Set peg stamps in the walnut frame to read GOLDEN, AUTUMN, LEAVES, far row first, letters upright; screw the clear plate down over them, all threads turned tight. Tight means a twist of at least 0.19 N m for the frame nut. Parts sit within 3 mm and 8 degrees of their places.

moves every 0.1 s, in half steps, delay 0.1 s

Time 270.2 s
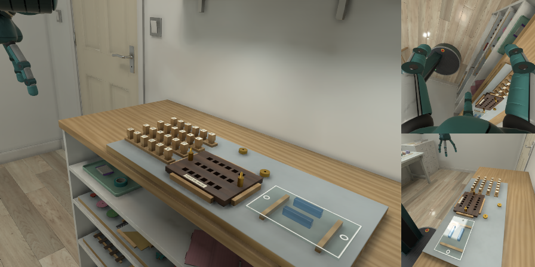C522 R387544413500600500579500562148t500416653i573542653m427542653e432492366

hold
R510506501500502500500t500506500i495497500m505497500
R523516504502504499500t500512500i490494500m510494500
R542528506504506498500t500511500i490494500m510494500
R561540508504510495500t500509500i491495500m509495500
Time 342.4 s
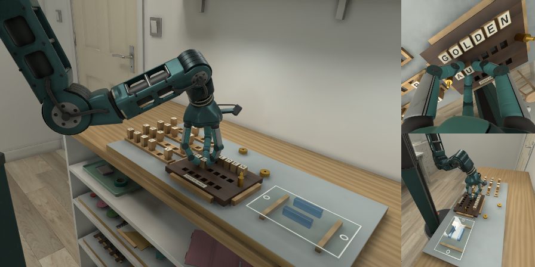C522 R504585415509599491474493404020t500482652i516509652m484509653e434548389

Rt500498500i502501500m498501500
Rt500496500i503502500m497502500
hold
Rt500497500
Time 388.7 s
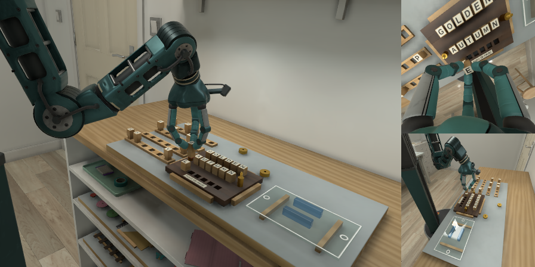C522 R496573409510599491475494403017t500481652i514508652m486508652e430549387

R501536496i496495497m506493496
R500520500i496495497m506493496
Ri496495498m506493496
Ri496495498m506493496
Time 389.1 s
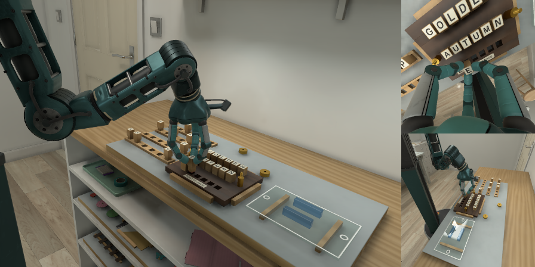C522 R496581407509599492475494403017t500481652i514508651m486508652e427550386

Ri497495498m506493496
R500500500500498500500i496495498m506493497
R498500499504494501500i496495498m505493497
R499502498508488502500i497495498m505493497
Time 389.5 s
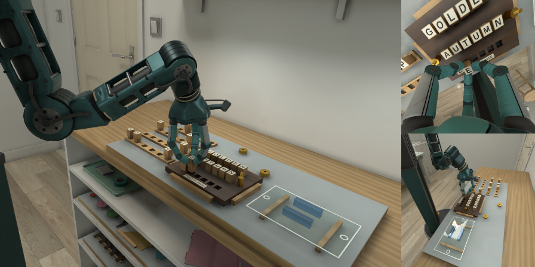C522 R496581407510599492476494403017t500482652i514508652m486508652e427550386

R499504498t500508497i497495498m506493496
R501508498503496503500i497495498m506493496
R500514500i497495498m506493496
R500516500500500500500t500509496i497495498m505493496
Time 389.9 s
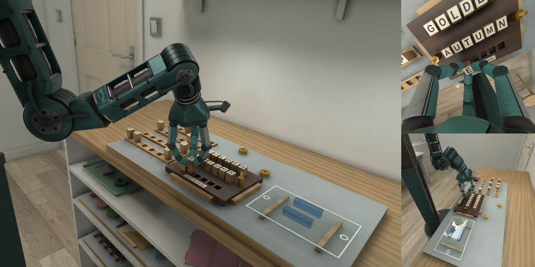C522 R496582407508600496481497402017t500482652i514508652m486508652e428550385

R499516502i497495498m505493496
R500514500t500507497i498496498m504494497
R500508500t500502499i499499499m502498499
Rt500499500i501500500m500500501
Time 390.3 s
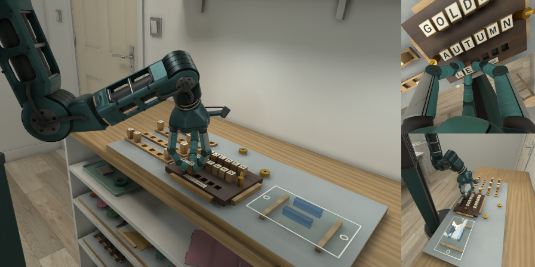C522 R496585407508600496482497402017t500482652i514508652m486508652e427550385

Rt500498500i501501500m499501500
R500500500t500498500i502501500m498501500
Rt500498500i502501500m498501499
Rt500497500i503502500m497502500
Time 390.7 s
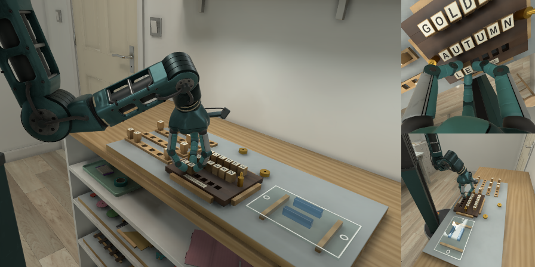C522 R496585407508600496482497402021t500479652i516509652m485509653e427550385

Rt500499500i503502500m496502500
Rt500499500
Ri502501501
R500498500
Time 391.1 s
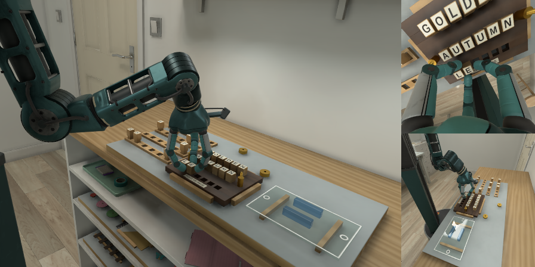C522 R496585407508600496481497402028t500477652i519511652m481511652e427550385

R500486500
R499472504t500502500i498499500m502499500
R496462522t500503499i496498498m504498498
R489460545498502499500t500502500i498499500m501499500
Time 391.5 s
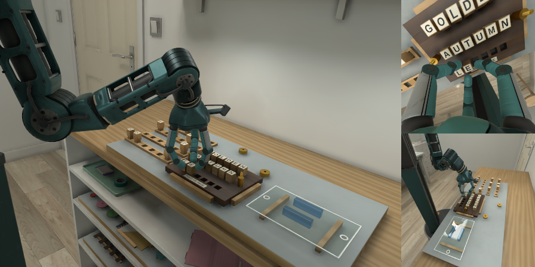C522 R496582407509600496481498402029t500477652i520511653m481511652e428550385

R484468575t500502499i497498499m503498499
R479482598498502499500t500505499i494496498m506497498
R478492610498502499500t500500501i501500501m499500501
R477498612499502498500i502501501
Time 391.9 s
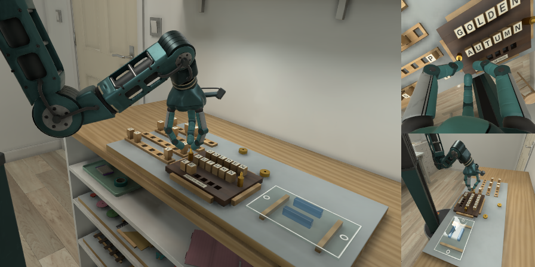C522 R493576421509599494480496402020t500481651i516509651m484509651e429549390

R477500612499502498500t500497501
R475500612499502498500
R476500610498502499500
R476500610498502499500
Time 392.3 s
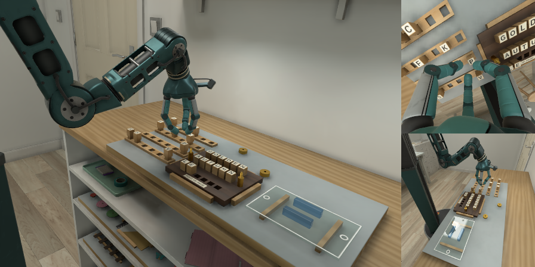C522 R488576445510599492478494403024t500479653i517510652m482510653e430548399

R477500612501502498500
R477500612501502498500
R478500610499502498500
R476500608499502498500
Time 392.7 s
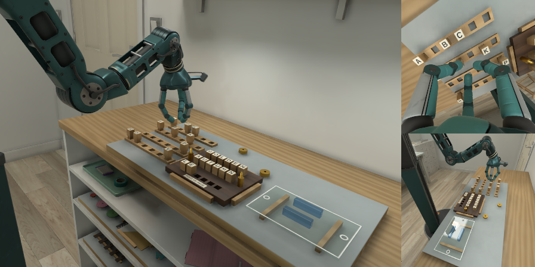C522 R483576469511599490477493403024t500479653i517510652m482510653e432543412

R478508602499502498500
R482518589501502498500
R487524557501502498500
R495526524501502498500
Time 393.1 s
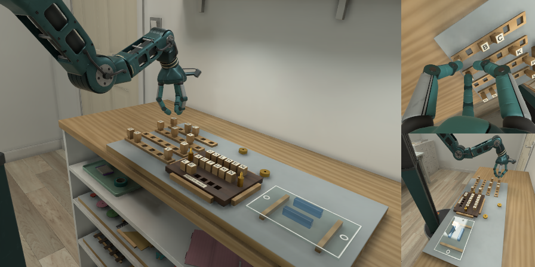C522 R479578491512599488475491404024t500479653i517510652m482510653e433535426

R499516504
R501506498
hold
hold
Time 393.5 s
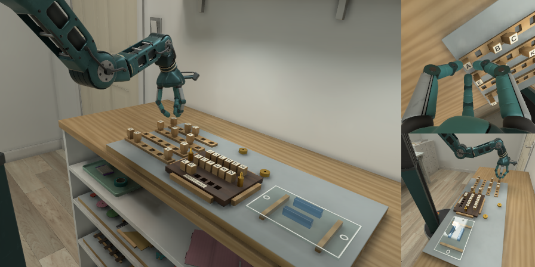C522 R478581494512598488474491404024t500479653i517510652m482510653e433535428

hold
hold
R502500499
hold
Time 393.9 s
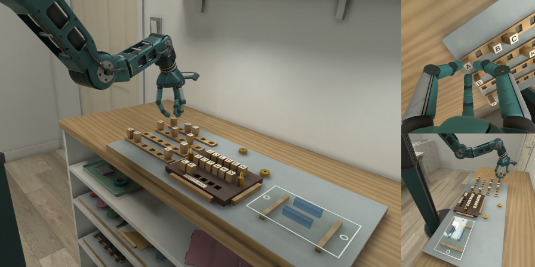C522 R478581494512598488474491404024t500479653i517510652m482510653e433535428

hold
hold
R498512501
R498522501
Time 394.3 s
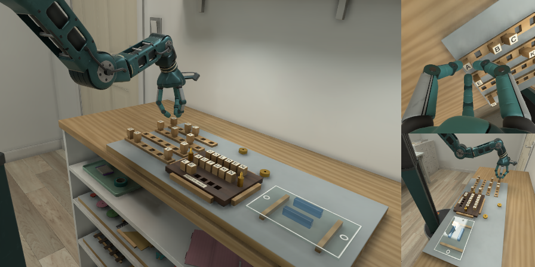C522 R478582494512599488474492404024t500479653i517510652m482510653e433535428

R498524499
R500516500
hold
hold
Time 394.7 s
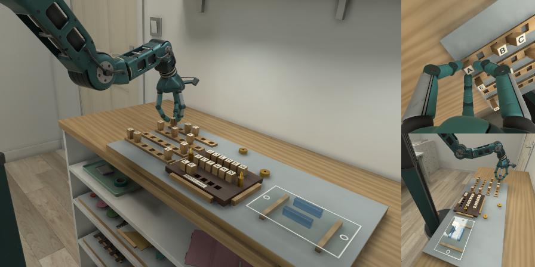C522 R478586494512598488474491404024t500479653i517510652m482510653e433535427

hold
Rt500505500i496498500m505497500
hold
Rt500505500i496497500m505497500
Rt500502499i498499499m503498498
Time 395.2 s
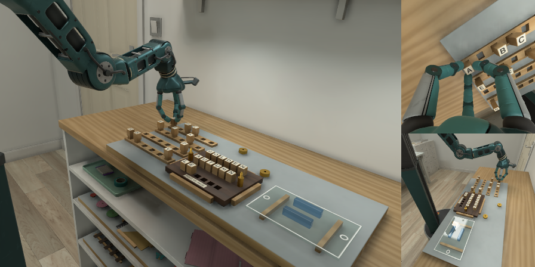C522 R478586494512598488474492404020t500482653i516509653m484509653e433535427

Rt500505497i493496496m507496495
Rt500508496i489494494m511494494
R500494500t500509496i489494494m512493494
R500482500t500507497i494496497m507496497
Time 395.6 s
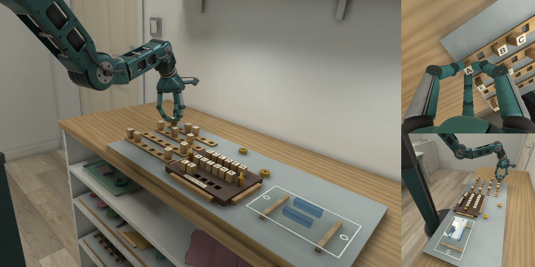C522 R478586494512598488474492404017t500482653i514508652m486508652e433535427

R501462496
R501442488
R507438469
R515446444499500502500i494496497m508495496
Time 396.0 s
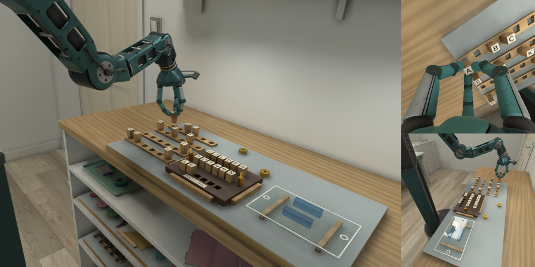C522 R478578493513599488474492404017t500482653i514508652m486508652e433535427

R519464420t500508496i493495496m509494495
R524480405499500502500t500509496i492495496m510494495
R525492395t500510496i492494496m510493495
R526498391499500502500i492494496m510493495
